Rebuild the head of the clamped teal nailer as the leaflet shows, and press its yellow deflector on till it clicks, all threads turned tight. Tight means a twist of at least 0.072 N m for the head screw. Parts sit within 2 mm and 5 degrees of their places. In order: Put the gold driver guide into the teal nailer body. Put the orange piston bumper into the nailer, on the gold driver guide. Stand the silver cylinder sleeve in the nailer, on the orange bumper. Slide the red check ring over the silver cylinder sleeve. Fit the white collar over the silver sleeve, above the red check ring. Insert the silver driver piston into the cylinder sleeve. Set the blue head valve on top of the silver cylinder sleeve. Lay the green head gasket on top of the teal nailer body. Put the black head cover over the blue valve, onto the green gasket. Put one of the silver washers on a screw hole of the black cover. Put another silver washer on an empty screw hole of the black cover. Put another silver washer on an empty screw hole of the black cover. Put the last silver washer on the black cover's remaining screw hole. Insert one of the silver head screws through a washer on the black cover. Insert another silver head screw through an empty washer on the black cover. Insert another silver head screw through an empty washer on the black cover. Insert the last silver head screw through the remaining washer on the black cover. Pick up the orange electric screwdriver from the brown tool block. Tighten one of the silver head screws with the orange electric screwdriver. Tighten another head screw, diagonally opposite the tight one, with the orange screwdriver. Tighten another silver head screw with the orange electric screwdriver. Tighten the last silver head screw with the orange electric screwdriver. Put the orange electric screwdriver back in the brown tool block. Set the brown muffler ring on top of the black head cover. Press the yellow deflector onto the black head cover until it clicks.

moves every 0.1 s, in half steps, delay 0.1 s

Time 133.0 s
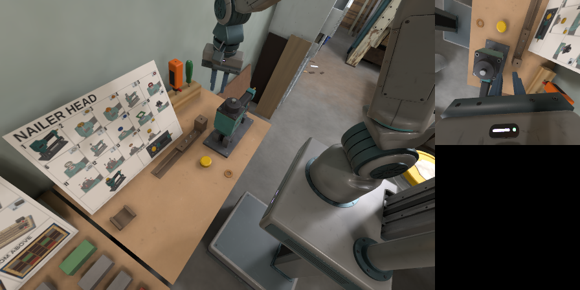C553 R514605377500600500403500525021e558495320

R445566475500538500500
R448570477500538502500
R454572477500538502500
R460576479500538502500
R462578483500538500500e438556489
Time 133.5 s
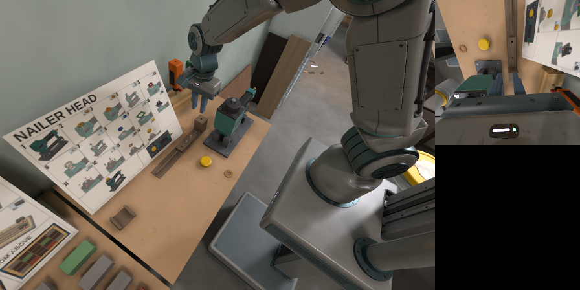C553 R502622371500600500417500556021e542507317

R470582485500538500500e440558491
R474584487500538502500e446558495
R482584490500538502500e454556503
R486582494500536500500
R492574496500532500500
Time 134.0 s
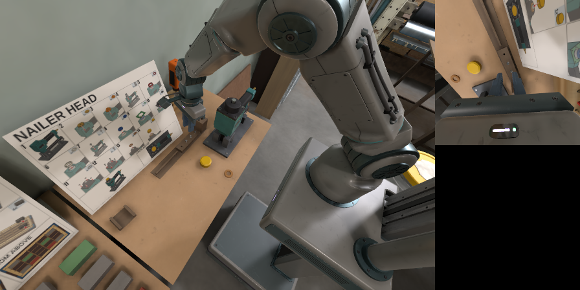C553 R496642369500600500438500578021e530519316

R496562498500526502500
R500544500500518502500
R500528500500510500500
R500516498500504500500
hold
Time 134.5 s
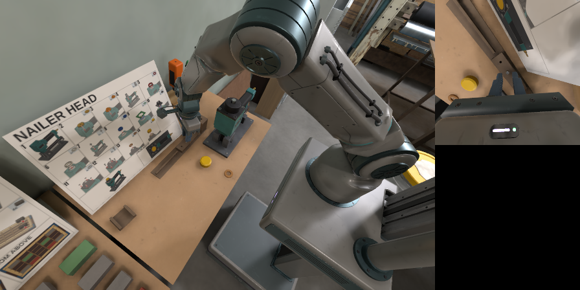C553 R495655368500600500453500588021e524529318

hold
R500498502
hold
R500506502
R500518500
R500524500
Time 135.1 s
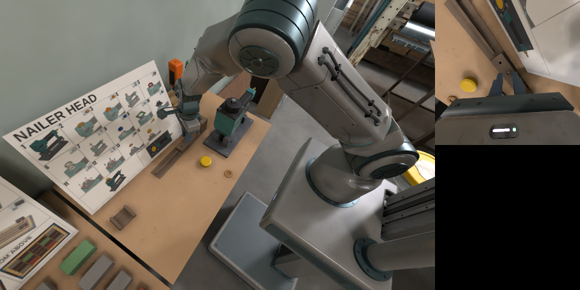C553 R495655368500600500452500588021e524529318

R500522500
R500514500
R500508500
hold
hold
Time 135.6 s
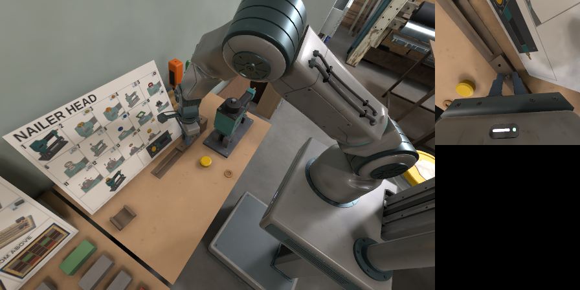C553 R495660368500600500452500588021e522532320

R500500500500500500486
hold
hold
hold
hold
R500500500500500500497
R500500500500500500504
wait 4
R500484500
R500464500
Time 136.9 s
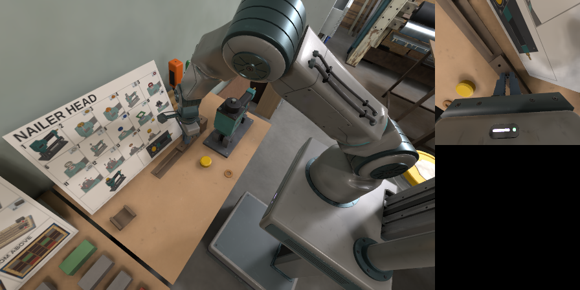C553 R495660368500600500452500588008e522532320

R500438500500502500500
R502422500
R504406502500504500500
R508398502500504500500
R512392502500506500500e545442467
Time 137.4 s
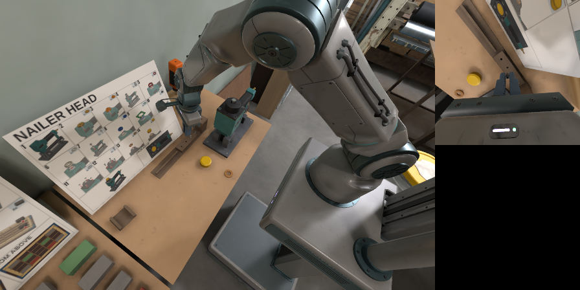C553 R495641368499600500454500589008e530519314

R518392502
R524394505500504498500
R532396507500506498500
R542400509
R556408511500504500500
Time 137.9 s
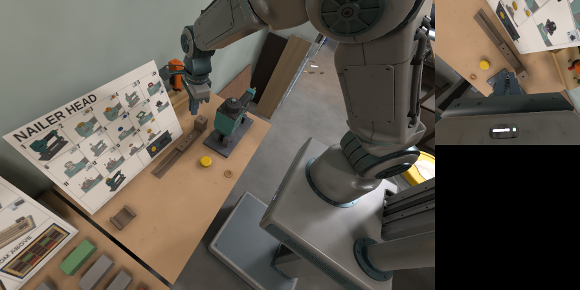C553 R500617369499600500458500591008e541507309

R572424516500506500500
R586438518500506498500
R596458518500504498500
R602472520500504498500
R606486520500506500500
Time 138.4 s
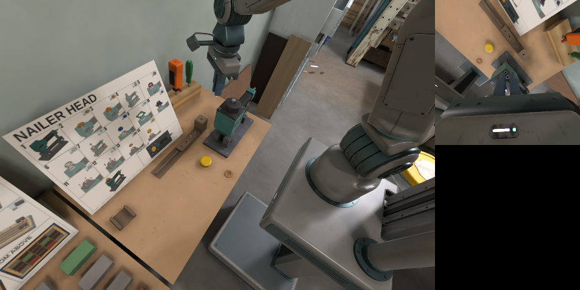C553 R519598373499600500462499592008e560494309

R604496520
R584520516500504498500
R558542511
R528556507500502498500
R508554502
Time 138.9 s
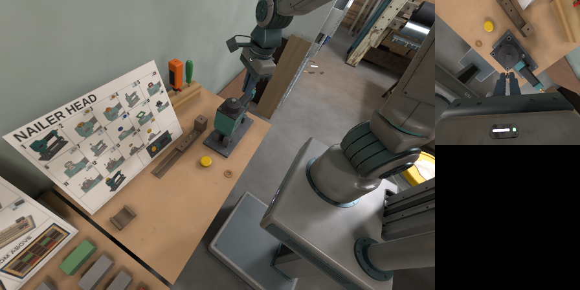C553 R541600377500600500465500594008e572488314

R502542502
R500530500
R500514500
hold
hold
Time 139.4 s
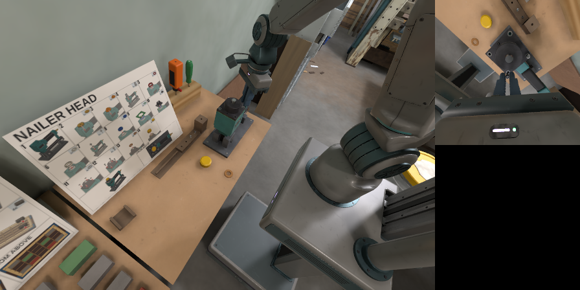C553 R543610377500600500465500594008e565491316

hold
hold
R500506502
R498510502
R498510502
hold
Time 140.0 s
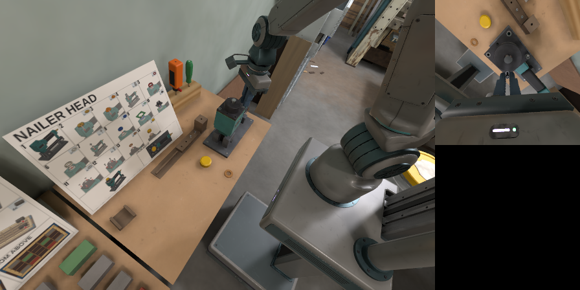C553 R542611377500600500465500594008e563492317

R500502498
hold
R500504498
R500504500
R502508500
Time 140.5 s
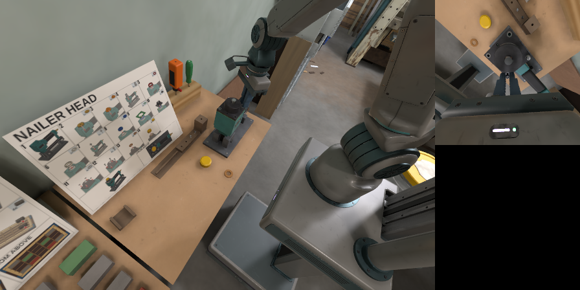C553 R542612377500600500465500594008e563492317

R500510502
R500512500
R500510500
hold
R500500500
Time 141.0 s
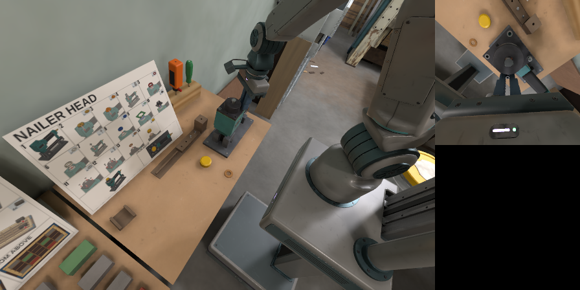C553 R542614377500600500465500594008e561493318

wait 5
R500500500500500500510
R500500502500500500507
hold
hold
hold
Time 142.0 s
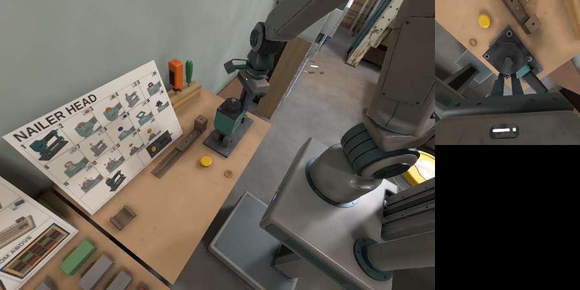C553 R542614377500600500465500594015e561493318

hold
R500482500
R500462500
R502436500
R496424500
R464432497500498500500
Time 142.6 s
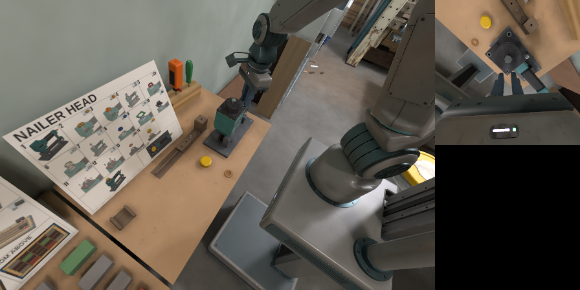C553 R542608377500600500465500594015e567490316

R428454494
R400484492500496498500
R390508492500494500506
R392530494500494500500
R400546494500494500500
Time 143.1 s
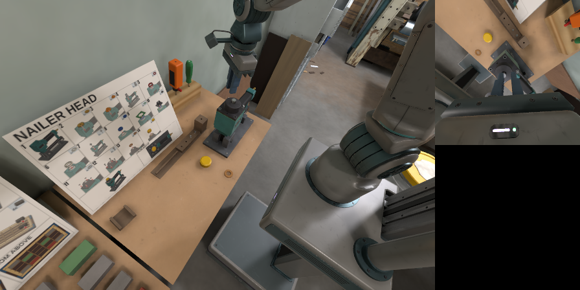C553 R522599376500600500462500593021e558495311

R414568494500494500500
R430586494
R448600497500496502500
R460606499500494502500
R472610499500494502500e439560523
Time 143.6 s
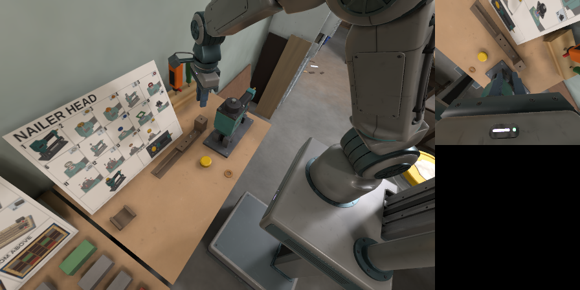C553 R503619375501600500458500591021e539509315

R480610500500496502500e445562525
R488606500500496502500e453558527
R494598500500496502500e461554529
R498582500500496502500e469544525
R498566498
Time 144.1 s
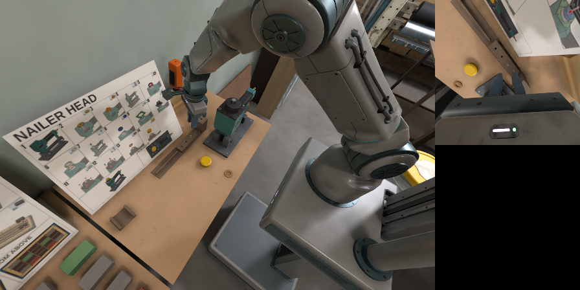C553 R499645375500600500455500589021e527524321

R498546498500498502500
R500532500500498500500
R500516502
R500506500
R500500500
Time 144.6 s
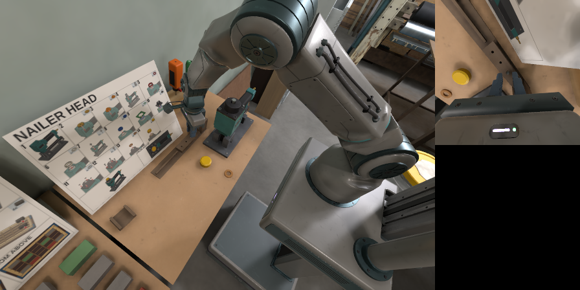C553 R499654375500600500453500588021e524528323

hold
hold
R500512500
R500522500
R500526500
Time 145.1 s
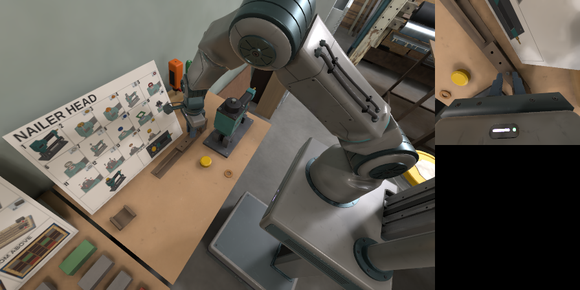C553 R499657375500600500453500588021e524530324

R500520500
hold
R500504500
hold
R500502500500500500486
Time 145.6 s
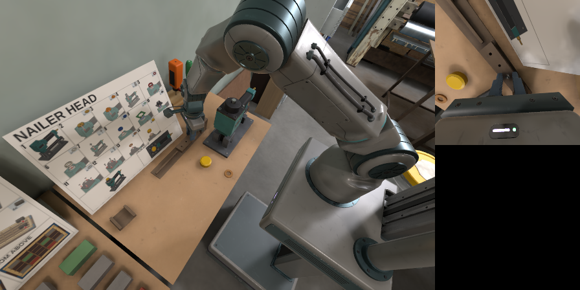C553 R499659375500600500453500588021e523531325

hold
hold
R500500500500500500497
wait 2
R500482500
R500462500500498500500
R502438500500490502500
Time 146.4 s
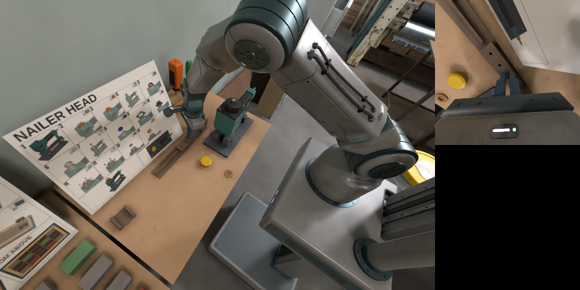C553 R499656375500600500453500588008e524529324

R504424500500480500500
R504410500500470500500
R506406500500462500500
R512404498500460500500
R518406496500460498500
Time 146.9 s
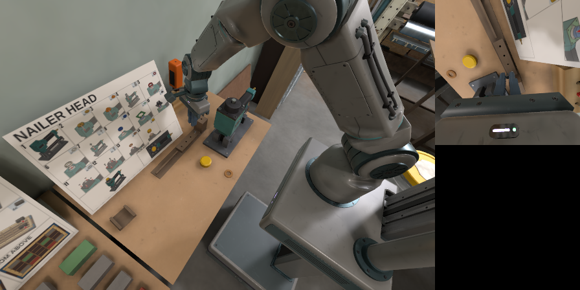C553 R500637374499600500434500575008e532517321

R522408494500460498500
R526410493500460500500
R534412493500462500500
R540414489500460500500
R550422485500460498500e576448486
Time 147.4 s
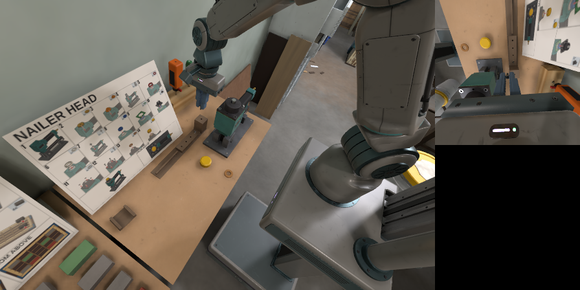C553 R508611372499600500410499545008e552499318

R558428483500460498500
R568436481500460498500
R574444480498460500500
R580458480498462500500
R580474480500462500500
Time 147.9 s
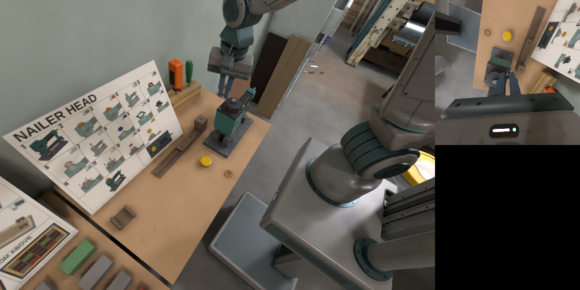C553 R525596367499600500401499511008e577487317

R564514483500464498500
R542552487500470498500
R516570494500482498500
R504562498
R502544500
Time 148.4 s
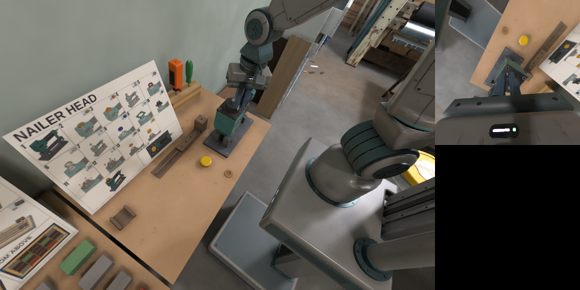C553 R534605364500600500401500490008e581486318

R500528500
R500514500
hold
hold
R500500500
hold
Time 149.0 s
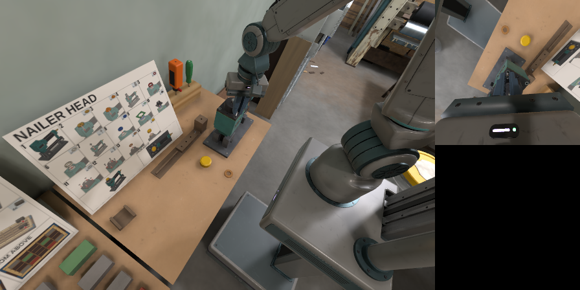C553 R535610364500600500401500490008e575487318

R500502500
R500506498
R498510498
R498508498
R500506500
R500504502
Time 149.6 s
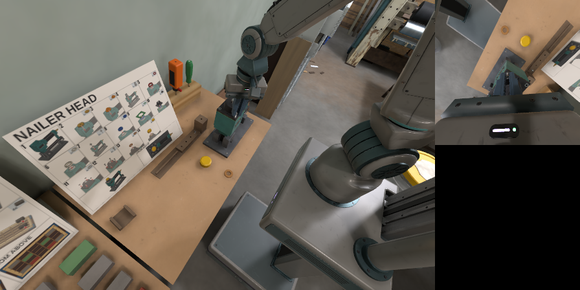C553 R534612364500600500401500490008e573488319

R500506502
R500510500
R500512500
R500512500
R500508500
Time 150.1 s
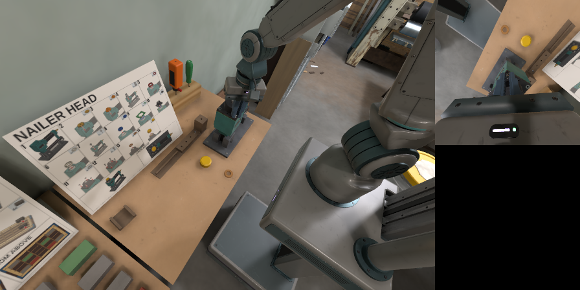C553 R534614364500600500401500490008e571489319

hold
R500500500
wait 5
R500500500500500500507
hold
hold
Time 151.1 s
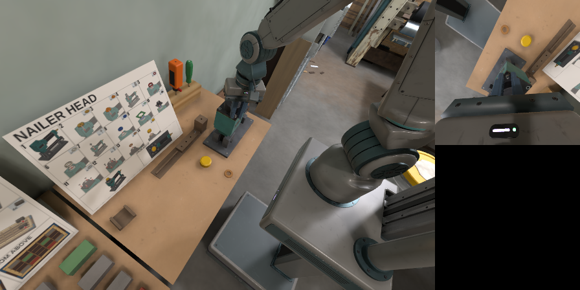C553 R534614364500600500401500490015e571489319

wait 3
R500484500
R500464500
R500440500
R498426500500502500500
R480424498500510500500
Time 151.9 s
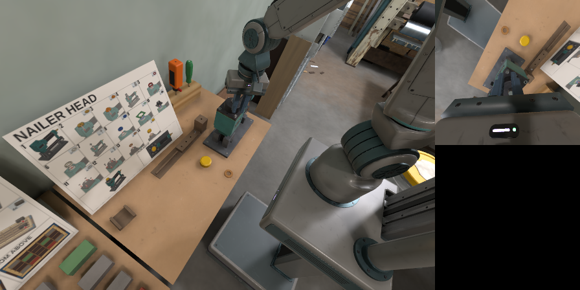C553 R534604364500600500400500490015e580486318

R460440493500518500500
R438490489500522498500
R424542488500524498506
R422576494500524500500
R428586504500526502500
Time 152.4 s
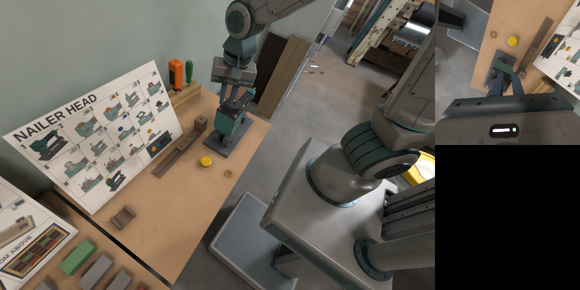C553 R519604362501600500400501509021e569490315

R438588517500526502500
R441588531500526502500
R449586545500524502500
R459586555500524502500
R467586559500526502500
